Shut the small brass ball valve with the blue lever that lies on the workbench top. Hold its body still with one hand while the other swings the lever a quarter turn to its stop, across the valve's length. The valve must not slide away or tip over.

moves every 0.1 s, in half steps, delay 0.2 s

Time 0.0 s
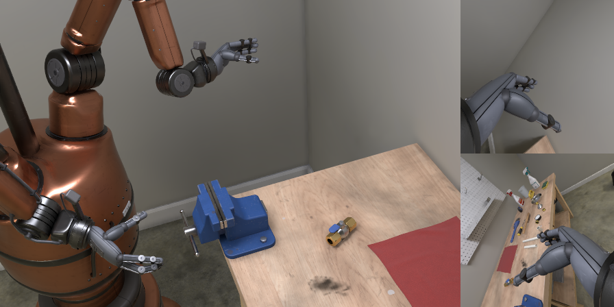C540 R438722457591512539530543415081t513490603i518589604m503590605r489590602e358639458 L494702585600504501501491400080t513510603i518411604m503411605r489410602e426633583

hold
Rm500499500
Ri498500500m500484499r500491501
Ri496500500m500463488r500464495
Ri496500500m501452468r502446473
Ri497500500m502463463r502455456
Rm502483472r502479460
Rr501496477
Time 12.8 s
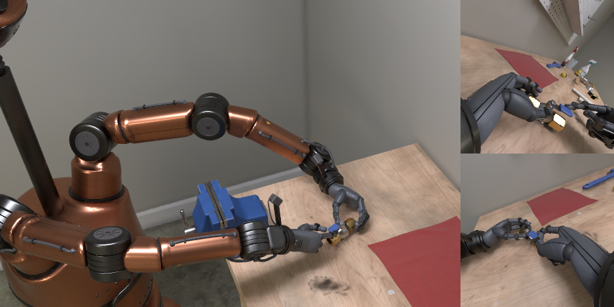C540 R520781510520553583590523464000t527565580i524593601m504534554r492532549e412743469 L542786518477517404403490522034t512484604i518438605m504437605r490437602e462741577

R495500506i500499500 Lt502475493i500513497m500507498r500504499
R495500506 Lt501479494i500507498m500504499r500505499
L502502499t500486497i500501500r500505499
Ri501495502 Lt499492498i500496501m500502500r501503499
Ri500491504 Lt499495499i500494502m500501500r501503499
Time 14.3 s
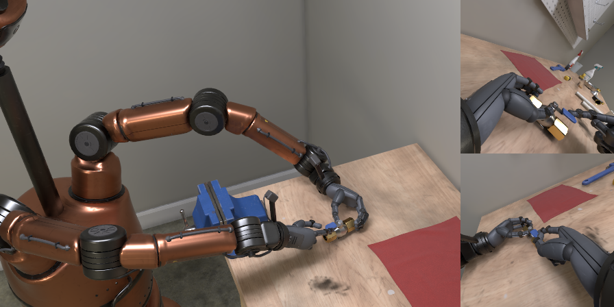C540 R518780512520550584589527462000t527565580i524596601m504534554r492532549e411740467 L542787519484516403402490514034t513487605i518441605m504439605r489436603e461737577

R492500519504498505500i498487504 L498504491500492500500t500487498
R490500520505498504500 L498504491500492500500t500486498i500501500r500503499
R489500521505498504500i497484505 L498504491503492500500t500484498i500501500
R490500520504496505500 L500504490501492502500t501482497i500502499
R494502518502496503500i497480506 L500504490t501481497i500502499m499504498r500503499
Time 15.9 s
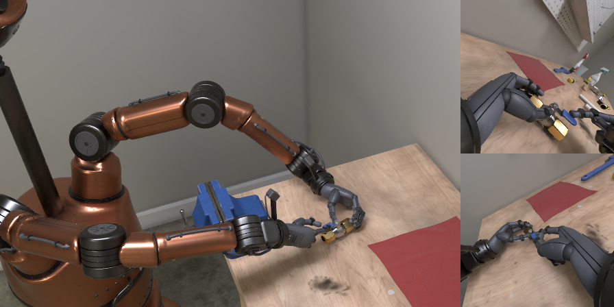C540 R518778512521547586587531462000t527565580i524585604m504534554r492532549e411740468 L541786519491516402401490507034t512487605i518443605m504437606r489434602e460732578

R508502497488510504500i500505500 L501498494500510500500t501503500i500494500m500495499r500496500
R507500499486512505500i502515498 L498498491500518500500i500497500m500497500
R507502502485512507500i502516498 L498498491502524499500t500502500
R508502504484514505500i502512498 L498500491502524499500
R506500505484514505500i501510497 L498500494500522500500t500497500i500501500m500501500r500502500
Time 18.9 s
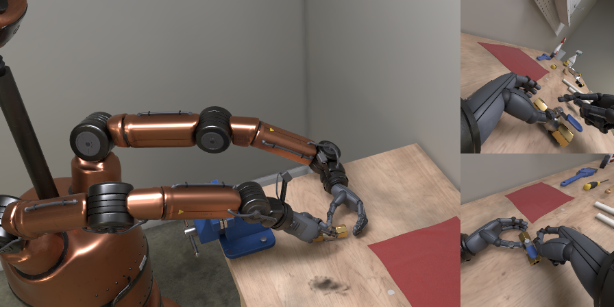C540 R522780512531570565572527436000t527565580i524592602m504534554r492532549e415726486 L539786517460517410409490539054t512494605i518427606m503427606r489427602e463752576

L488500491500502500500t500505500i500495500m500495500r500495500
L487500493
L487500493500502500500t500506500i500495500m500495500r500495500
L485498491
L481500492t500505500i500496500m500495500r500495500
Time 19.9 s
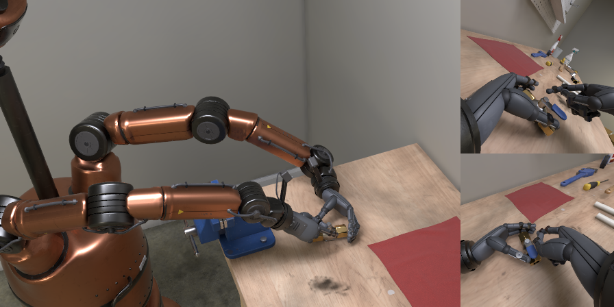C540 R522780512531570565572527436000t527565580i524592602m504534554r492532549e415726486 L532786513458517411409490541078t512506605i518415606m503416606r489415602e462742575

L497500502t501496501i500501500r501502500
R497498500 L494500505t501483503i499508502m500504500r501505500
R496500501 L496498508t500496500i500504500r500504500
R496500501 L500498510i500503500m500504500r500504500
R494500502 L503498513i500503499m500504500r500499500
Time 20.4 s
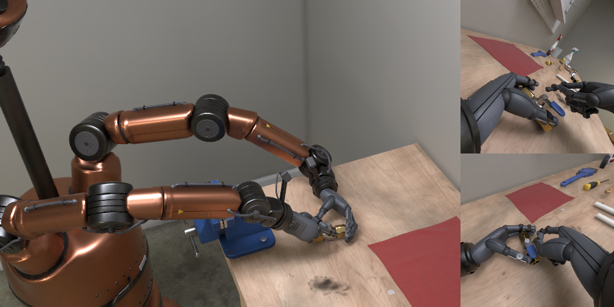C540 R522780512531570565572527436000t527565580i524592602m504534554r492532549e414726486 L531786514458517411409490541065t513496607i518419607m503418606r490418602e462741575

R493498501 L503500513t500501499i500503498m500504500
R493498501 L503500513t500498500m500504500
R492500499 L501500512t500497500i500504499m500505500
R490498500 L503498510t500497500m500505500
R490498500 L503498510t500492500i500504500m500505500
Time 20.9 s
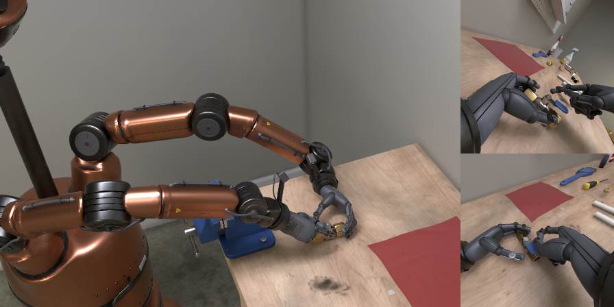C540 R520781512531570565572527436000t527565580i524592602m504534554r492532549e414724485 L532787517458517411409490541063t513500605i518425606m503423606r490417602e462742577

R491500502 L501500512t500497500i500504500m500505500
R490500500 L501500512t500492500m500505500
R490498500 L502498503t500498500i500504500m500500499
R490500500 L502498496t500492500i500504500
R493500501 L501500492t500498500i500505500m500498500
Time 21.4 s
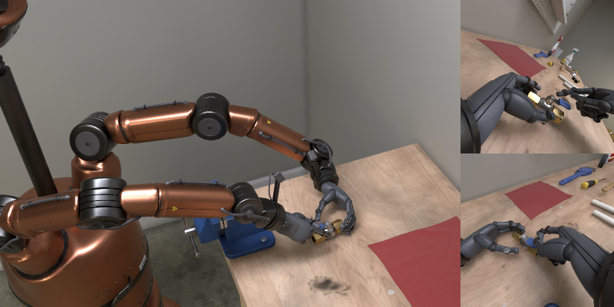C540 R517780512531570565572527436000t527565580i524592602m504534554r492532549e412721484 L533786520458517411409490541048t513491605i518431606m503430606r490417602e463742578

R496498501 L500500490
L499500493t500497499
Lt501491499i500505499m500504500r500501500
Lt500498500i500500499m500505500r500504500
Li500499500m500505500r500511500
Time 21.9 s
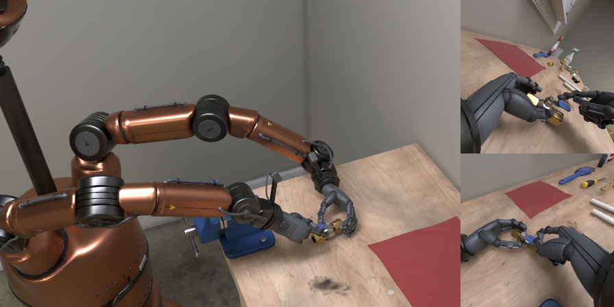C540 R516780513531570565572527436000t527565580i524592602m504534554r492532549e411720484 L533787518458517411409490541041t513486604i517436605m503429606r490417602e463743577

Lt499505500i500495500m500502500r500514500
R497498502 L500498500t500504500
R494498502 L500498497500502500500
R492498503 L500498497500504500500t500501500
R492498503 L500500497500504500500t500499500m500501500r500502500
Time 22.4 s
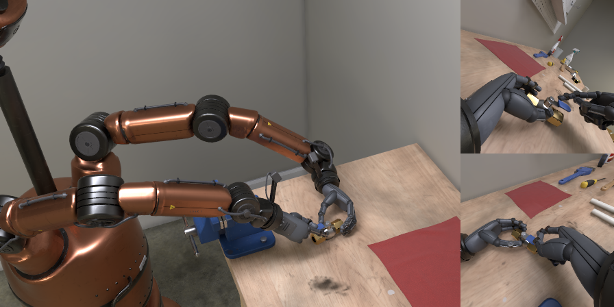C540 R516780513531570565572527436000t527565580i524592602m504534554r492532549e411720484 L533787518458517411409490541042t513488605i517434605m503433605r490431602e463743577

R491498505 L500500497500504500500t500492499i500504500m500503499r500502500
R491496505 L500500497500506500500t500496500m500504500r500504500
R492496503 L502498499t501487498i500507499m500504499
R495498504 L502498499500502500500t500500501i500500501m501500500
Lt500502500i500500501m500501500
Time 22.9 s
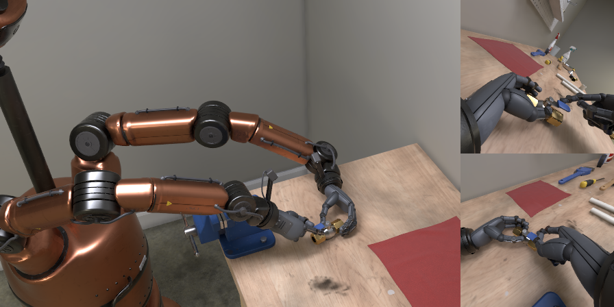C540 R514780514531570565572527436000t527565580i524592602m504534554r492532549e409717485 L533787517453517413411490545033t513483604i517437605m503437605r490436602e463748576

Lt499505501m500500501
Lt500503500
hold
Lt500498500i500502500m500501500r500502500
R498500501 L501500502t500493499i500505499m500502499
R497498502 Lt500495500m500505500r500505500
R496498505 L501500502t500494499i500504499m500503499
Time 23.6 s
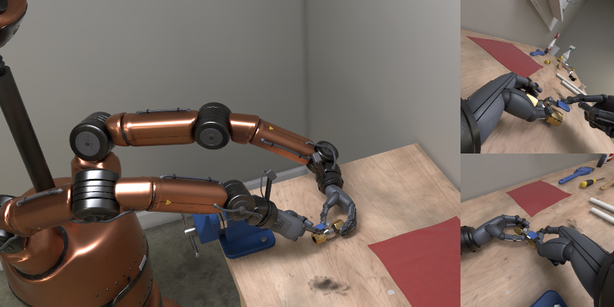C540 R514780514531570565572527436000t527565580i524592602m504534554r492532549e409716485 L533787517453517413412490546033t513484605i517438606m503437606r490437602e463749576

R496498508 L501500502t501489498i500506499m500504499r500502499
R494496512 Lt502481495i500510498m500504499r500504499
R494496515 L502502499m500504499
R497496512 Lt501481494i500507498m500506499r500504499
R499498511 Li500504499
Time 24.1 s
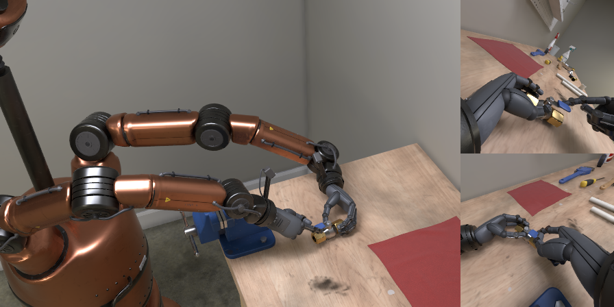C540 R513780516531570565572527436000t527565580i524595601m504534554r492532549e409715486 L534787517453516413412490546022t513479604i517447604m503442605r490439602e463750576

Re500502497
Ri501493503
Ri500489504 Lt501482495
Ri500488504 Lm500506498
Ri500488504 Lt501478493i500502499m500507497r500505499
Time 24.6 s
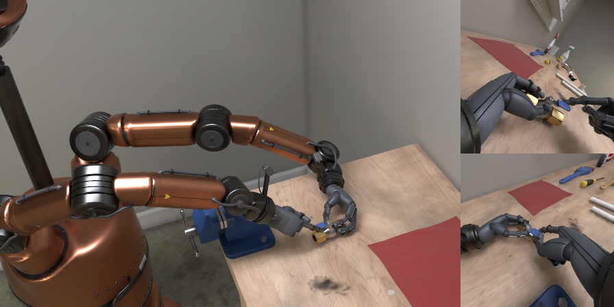C540 R512779517531570565572527436000t527565580i524599599m504534554r492532549e409715486 L534787517453516414412490546017t513478604i517454602m503442605r490438602e463751577

R496500508i500488504 L501502494t503469487i500507497m500510496r500507498
R496500511i500487505 L502502493t503467486i499508497
R497500512 L504502492t504465485i499508497m501512496
R501502512500496500500i500485505 L508502491500494500500m501513496
R507502509i500484506 L511502491503490500500t504465484
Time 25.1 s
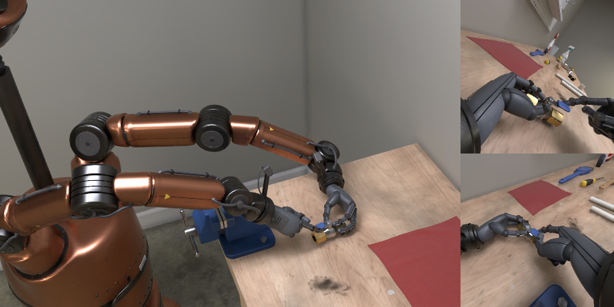C540 R512779517531570564571527436000t527565580i524598599m504534554r492532549e409715487 L534787517452516414412490547013t513477604i517460600m503442605r489438602e463752577

R512502509500494500500i500483506 L514502492503486500500m500513495
R513502507500492500500i500482506 L517502492500484500500t503465484
R515502503500492500500i500481507 L518502491500484500500t503467485i501502499
R515502503i500480507 L518502491503484500500t503468486i501501500m501512495
R514504505502494499500i500478507 L517502492503484500500
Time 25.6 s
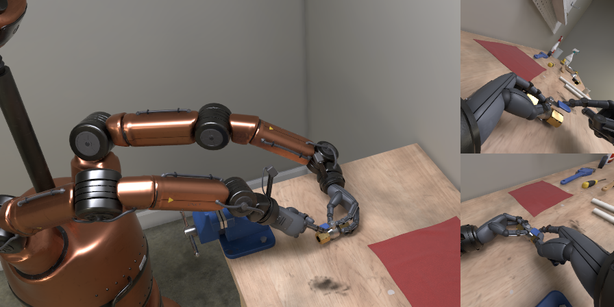C540 R515780516530570564573527437000t527565580i525599599m504534554r492532549e411719485 L537787517459515410409490540012t513477604i516461600m503443606r489438602e463749576

R508504507i499478506 L514502492502486499500t502469487i499500500
R505502509501494502500i499477506 L511502491502490499500t502470488r501506499
R501502512i498477506 Li500499500m500511495
Lt503471488
Ri498477506
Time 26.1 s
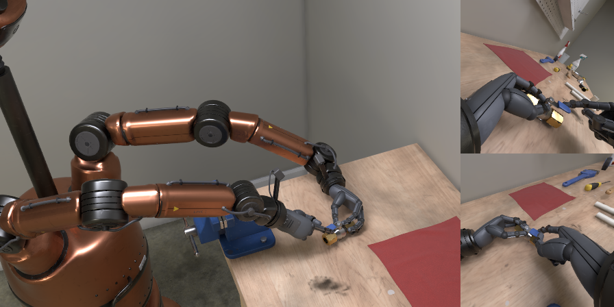C540 R519780514529570565574526439000t527565580i526597600m504534554r492532549e413723484 L540787517466516407406490533013t512478604i517461600m504443606r489438602e463747576

Ri497476506 Lt503470488i500501500
Lt504465484i500504498m501513494r500508498
R495502516i497475505 Lt505459478i500507496m501515493r500509498
R494504518i497474505 L505502491t506458477i500507496m501516493
R492506522 L504502489
R489506529501498502500 L503504488i498504498
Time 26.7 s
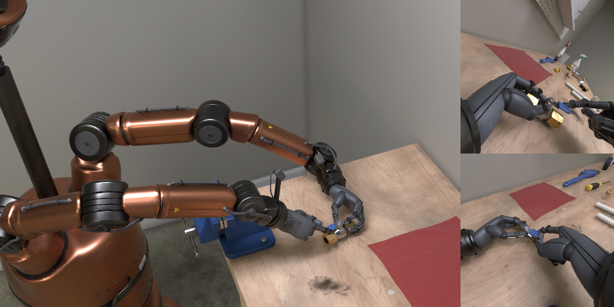C540 R519780514529570565574526439000t527565580i525595601m504534554r492532549e413723484 L540786517466516407406490533012t512478604i518463599m504444606r490438603e463747576

R490504536501502502500 L503504485t506457476
R491500540501504502500i498470506 L502504483t507457476i501503499m500515494r500508498
R492498542501504502500i498468507 Li501503498
R494498541503504500500i498465508 L501504482
R494498538i499463508 L501504482t507457476i499501499m499514493r500508498
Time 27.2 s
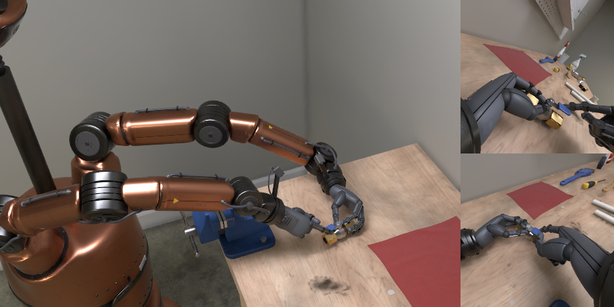C540 R518780517533571563570527433000t527565580i523601598m504534554r492532549e412719489 L540786517466516407406490533011t512478604i518465598m505444606r490437603e463747576

Lt506459478i499498501r500508498
Ri499461509 Lt506460479r500507498
Ri498460509 Li500498501
Lt507458477i500500501r500508498
R492506532501494502500 Lt507458476m501516493r500508498
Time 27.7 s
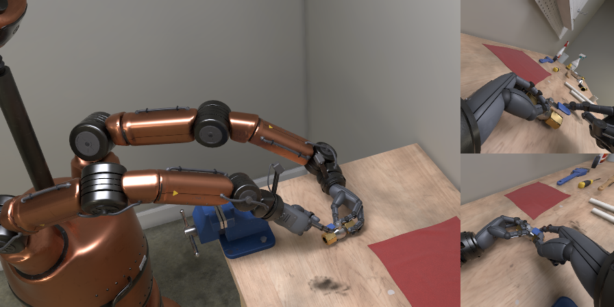C540 R518780517535570562568527432000t527565580i524602597m504534554r492532549e412718491 L539786517465516408406490534010t511477604i517467596m503442606r490436603e463747576

R490508533501496502500i498460509 L503504478
R490510536
R488512537503494500500i498460509 L504506476
R488512537503496500500i497457509
R488514540 L504506476
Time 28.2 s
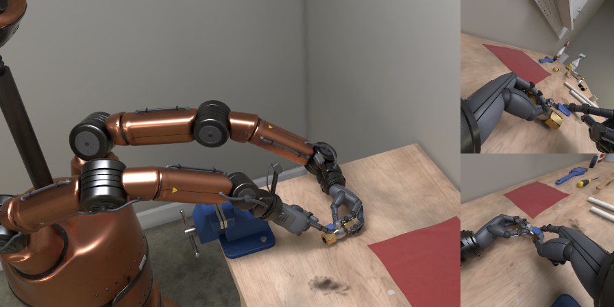C540 R517780518537570561566526430000t527565580i526603597m504534554r492532549e412717493 L539786516465516408406490534010t511478604i517468596m504443606r490435602e463747576

L504506476
Ri494456509
hold
hold
R491508537506490505500 L506508475
R488506540509488505500 L505508474
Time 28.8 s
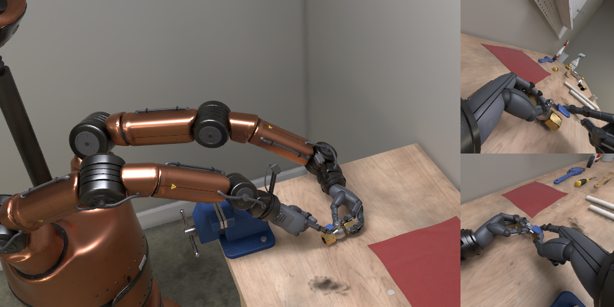C540 R517781518538570560565526429000t527565580i527604596m504534554r492532549e412716494 L539786516465516408407490534010t510478604i517468596m505443606r490435602e463747576

R488506540511486507500i494455510 L506508472
R489504541511484507500 L506508472
R489504541511486507500i494455513 L505508471
R489504541511486507500i494452513
R491506540509486505500i495453514
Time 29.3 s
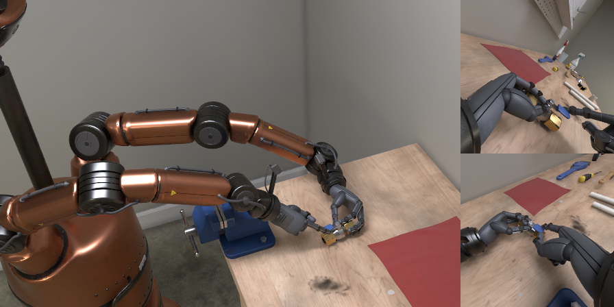C540 R516780519534568565567531432000t527565580i527609593m504534554r492532549e412718490 L539786516465516408407490534010t510479604i517468597m505443606r490436602e463748576

Ri495450515
R491508537
hold
hold
R489510534509482498500
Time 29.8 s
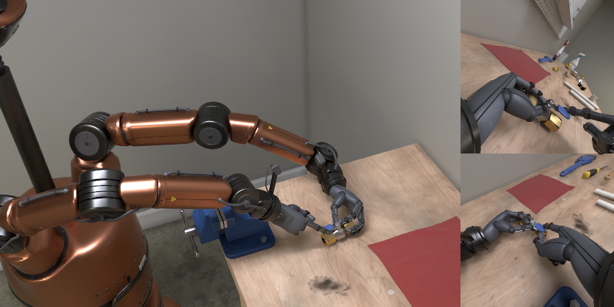C540 R515780520531566568568535435000t527565580i526611591m504534554r492532549e412719487 L539786516464516408407490534011t510479604i517468597m505443606r490435602e463748576

R486512528514474495500i496450515
R486512524517468492500 L505508471
R486514524518466491500
R486512524518464491500i497453515 L504508469
R486510524517462489500i498453514
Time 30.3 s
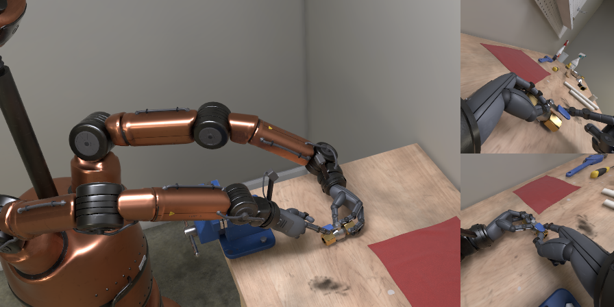C540 R514781518527559576577534446000t527565580i525610591m504534554r492532549e410726475 L539786516464516408407490534011t510479604i517468597m505443606r490435602e463748576

R493506485516472488500i501507499 L500508490t507474484i499508496m500508497r500504500
R496504485514478489500i502521497 L496502495t506483490
R499504493509484493500i502522496 Lt505486493i499507497m500508498r500502500
R499502498506490495500i501513497 L498502497t505488494i499505498m499507498r500502500
R500500500 Lt504494498i499502500m499505499r500501500
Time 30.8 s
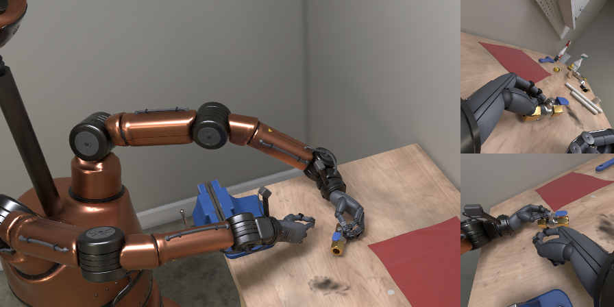C540 R511782520510546588591532473000t528565580i524583605m504534554r492532549e410744465 L540787512468517407405490531000t511456598i517462600m504452603r490445601e463746574

Ri500502499 Lt504499500i500499501m500503499r500500501
Lt504504502i500496502m500501500
L500500500t504505503i501495502
Lt503503502
Lt504501501i500498501m500502500r500501500
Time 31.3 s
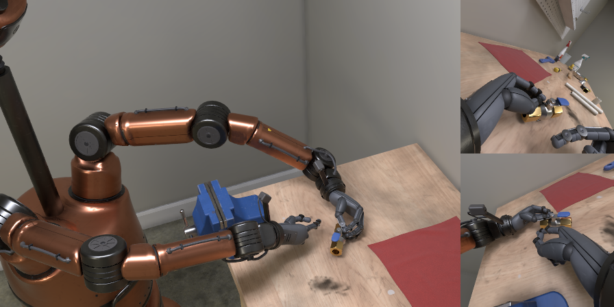C540 R512783520508544589592531476000t527565580i525592602m504534554r492532549e410746465 L540787511468517407405490530000t510458600i517459602m503452604r490445602e463745573

Lt504500500
hold
R500496500497500500500 L498498501t503517505i500490503m500496501r500502500
R500490500490498497500 L498494501t504520505
R500482500482496494500 L500490503t505524505i500489502m500494500r500499500
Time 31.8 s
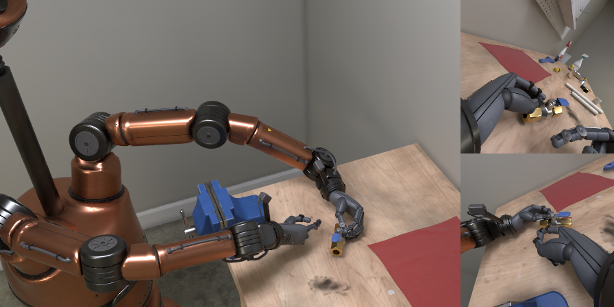C540 R512783520508545589592531476000t527565580i525592602m504534554r492532549e410745465 L540787511468517407405490530000t510459600i517458603m503452605r490446602e463745573

R504474495475494491500 L499490506500498500500t503517502
R509472488470492491500 L499492508500496500500t501514500i500495500m500495500r500496500
R513478485467492490500 L499496508500492500500i500496500
R515486481467494490500 L499498511500488500500t498500499i500495500m500495500r500495500
R516490478469494489500 L496498511499484498500t498495500i500496500
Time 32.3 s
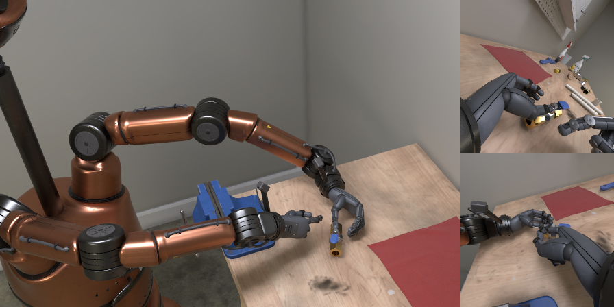C540 R513778518508562578595519476000t527565580i525592602m504534554r492532549e411737469 L540785513471517406405490528027t515485605i517445605m503445605r490445602e462741574

R517494476467492490500 L493498508499482498500t498496500i500495500m500495500r500495500
R517498476467492490500 L494500505500482500500
R517500479470494491500 L494500505500482500500t500503500i500495500m500495500r500495500
R517500476470494491500 L494500502500482500500t500503500
R517502476467494490500 L492500499500482500500t500505500i500495500m500495500r500495500
